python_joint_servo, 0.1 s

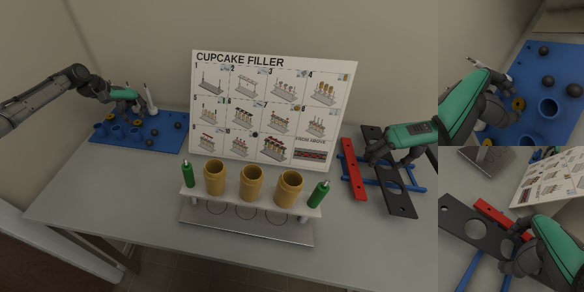R joints 76 48 -81 46 122 -81 -98, 549 -357 850, -1 0 -100, 2 100 0, 51, tips 15 14 125, 24 79 125, 7 80 125, -10 40 60, -21 40 55. L joints 61 52 -56 55 94 -53 -42, 618 410 846, 0 0 -100, -86 51 0, 30, tips 15 -24 124, 23 -69 125, 6 -70 125, -10 -40 66, -21 -39 59. Torso joints 268. Base. Head 11 43. Camera 125 15 1320, 65 14 -75, 19 -98 -2
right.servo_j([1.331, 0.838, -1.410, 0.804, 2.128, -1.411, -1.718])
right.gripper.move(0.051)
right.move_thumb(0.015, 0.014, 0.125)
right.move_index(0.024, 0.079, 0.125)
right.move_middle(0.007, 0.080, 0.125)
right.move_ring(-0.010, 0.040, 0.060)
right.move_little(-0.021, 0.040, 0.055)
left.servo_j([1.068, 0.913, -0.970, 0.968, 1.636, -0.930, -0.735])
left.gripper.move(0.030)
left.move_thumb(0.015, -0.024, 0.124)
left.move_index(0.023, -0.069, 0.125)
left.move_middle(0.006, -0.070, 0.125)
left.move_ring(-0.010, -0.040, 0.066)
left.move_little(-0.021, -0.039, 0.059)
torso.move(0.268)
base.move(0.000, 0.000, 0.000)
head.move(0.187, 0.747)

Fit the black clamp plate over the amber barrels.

right.servo_j([1.435, 0.900, -1.443, 0.904, 2.143, -1.457, -1.631])
right.gripper.move(0.036)
right.move_thumb(0.017, 0.037, 0.121)
right.move_index(0.023, 0.067, 0.124)
right.move_middle(0.006, 0.068, 0.123)
right.move_ring(-0.010, 0.041, 0.058)
right.move_little(-0.021, 0.040, 0.054)
left.servo_j([1.067, 0.911, -0.969, 0.965, 1.637, -0.929, -0.737])
left.gripper.move(0.031)
left.move_index(0.023, -0.070, 0.125)
left.move_ring(-0.010, -0.040, 0.065)
